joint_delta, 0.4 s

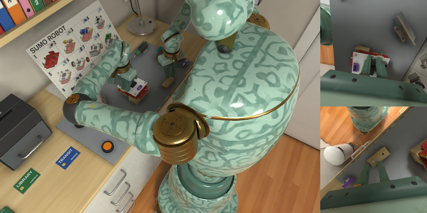R joints 109 44 -128 132 -126 74 -83, 342 -191 61, -1 0 -100, 47 88 0, 24. L joints 86 13 -90 92 -136 106 136, 453 5 83, -1 0 -100, 100 0 -1, 16. Torso joints 302. Base. Camera -42 491 897, 31 -49 -82, -84 -55 1

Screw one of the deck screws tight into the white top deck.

R500499500500500500500500 L499501500499500498499484 B500500500
